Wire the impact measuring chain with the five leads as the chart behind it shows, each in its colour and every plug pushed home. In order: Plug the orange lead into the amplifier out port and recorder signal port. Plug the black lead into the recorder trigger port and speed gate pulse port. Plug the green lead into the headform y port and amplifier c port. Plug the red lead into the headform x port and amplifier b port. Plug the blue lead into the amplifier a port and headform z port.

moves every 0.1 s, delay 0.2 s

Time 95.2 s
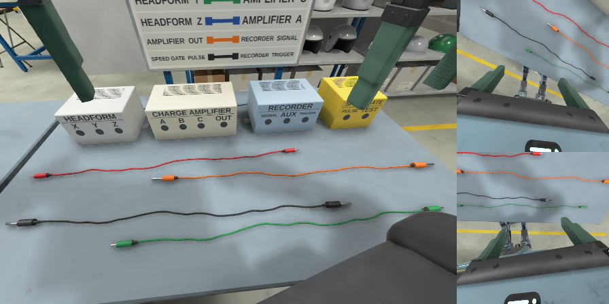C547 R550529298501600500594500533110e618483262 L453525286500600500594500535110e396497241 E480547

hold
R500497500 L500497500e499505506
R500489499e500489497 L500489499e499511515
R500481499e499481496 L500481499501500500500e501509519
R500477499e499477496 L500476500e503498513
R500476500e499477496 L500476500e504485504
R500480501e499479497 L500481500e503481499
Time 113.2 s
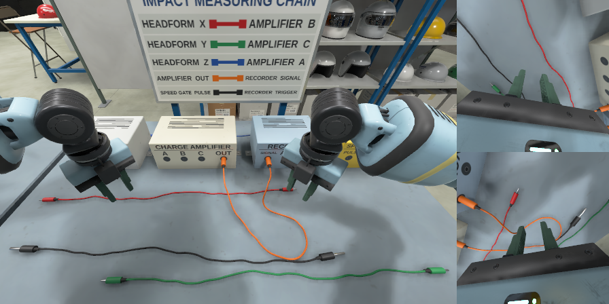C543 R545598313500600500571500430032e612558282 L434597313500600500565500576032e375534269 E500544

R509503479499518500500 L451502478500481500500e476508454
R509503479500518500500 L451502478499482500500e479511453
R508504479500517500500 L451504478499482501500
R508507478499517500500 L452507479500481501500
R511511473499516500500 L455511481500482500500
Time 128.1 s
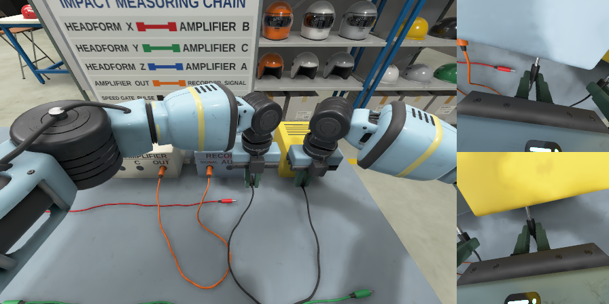C543 R553609329500600501600500502014e614557281 L517607328500600490600500501014e450543298 E500544

R501499504 L500500505
hold
R500500502
hold
R500499501501500500500
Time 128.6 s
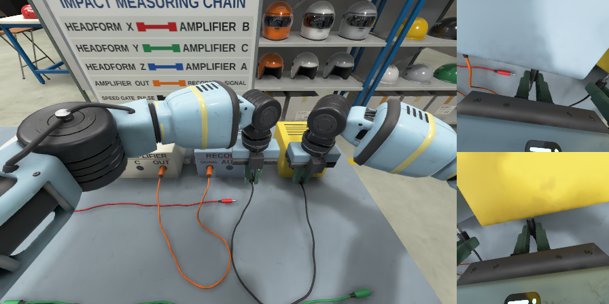C543 R553609331500600501600500502014e612557282 L517607331500600490600500502014e451544298 E500544

R500499500
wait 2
R500499505 L499500505
R500499511 L499500510
R500500513 L499500512
R499500515 L499500516
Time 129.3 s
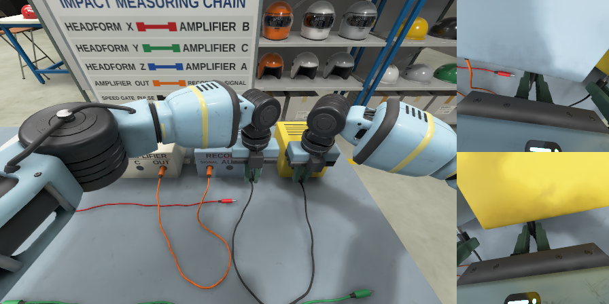C543 R553609333500600501600500502014e612557282 L517607332500599490600500501014e452544298 E500544

R499501517 L499500522
R500501518 L499500523
R500501515 L499499518
hold
hold
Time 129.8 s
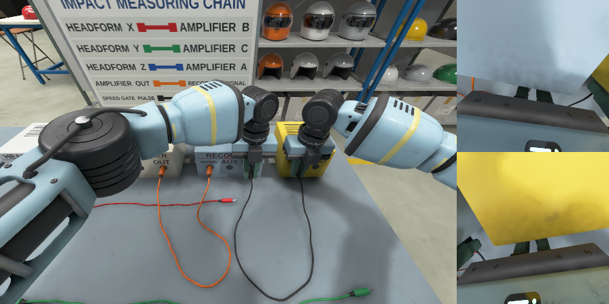C543 R553609339500600500600500502014e608557285 L517607337499599487600501501014e457546297 E500544

hold
R500501505 L499499508
R500501503 L499499506
R500501500 L499498504e495493501
R500500498 L499498502
hold
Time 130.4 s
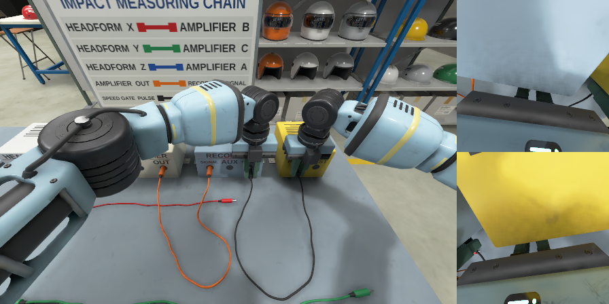C543 R553609338500600501600500502014e609557285 L517607337500599488600500501014e456545297 E500544

L499498502
hold
hold
R500500499
R500500500500500500514
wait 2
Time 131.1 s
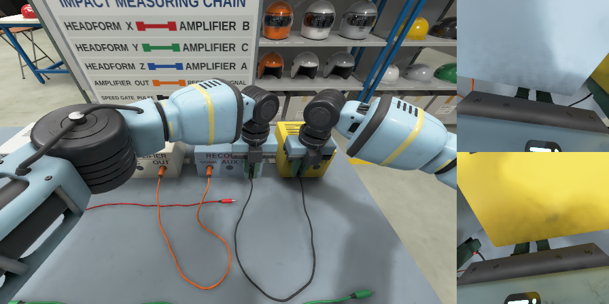C543 R553609338500600502600500502014e609557284 L517607336500599489600500501014e455544297 E500544

hold
hold
L500499501500500500500
L500499500500500500512
L500500500
hold
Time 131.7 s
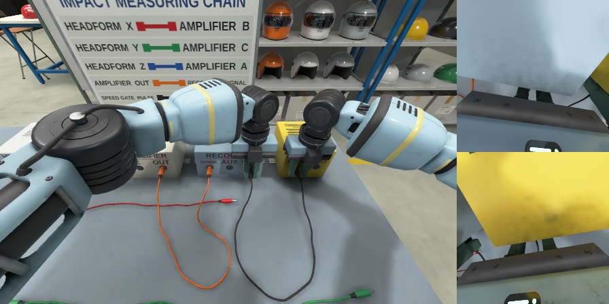C543 R553609338500600502600500502028e609557284 L517607336500599489600500501018e456544297 E500544

hold
hold
L500501500503501500500
L499502501506501500500
L499503501508501500500
L500503500507500499500
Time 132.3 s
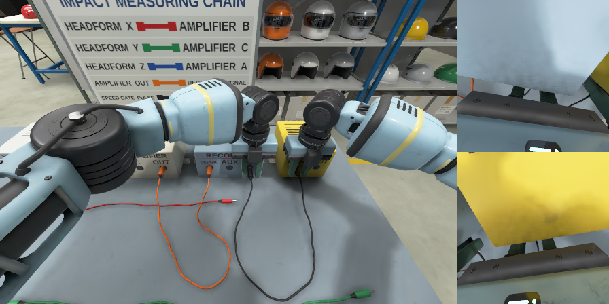C543 R553609338500600502600500502028e609557284 L517607336500600491600500501026e455544297 E500544

L500501499504500499500
hold
L500500500
L500501500500500500474
hold
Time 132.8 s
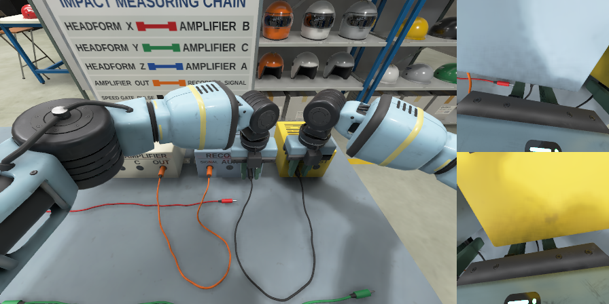C543 R553609338500600502600500502028e609557284 L517608336501600500600499500026e451543298 E500544

L500500500
hold
L500500501
L500500505
L499500509
L499500513
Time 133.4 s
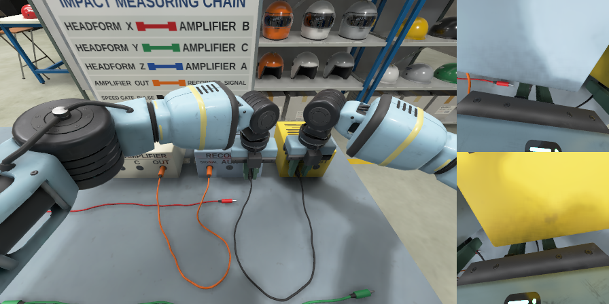C543 R553609338500600502600500502028e609557284 L517608336501600500600499500014e451543298 E500544

L499500517
L499500513
hold
L499500508502500500500
hold
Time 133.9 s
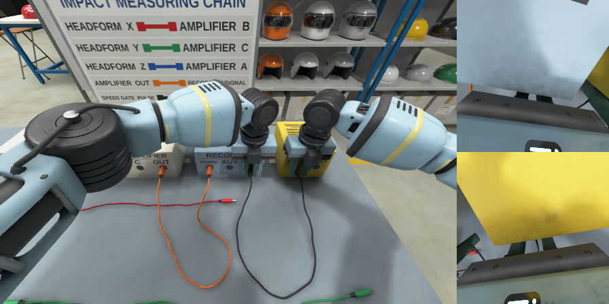C543 R553609338500600502600500502028e609557285 L517608339500600499600500500014e454544298 E500544

L499500506
L499500504
L499500501
L499500499
hold
hold
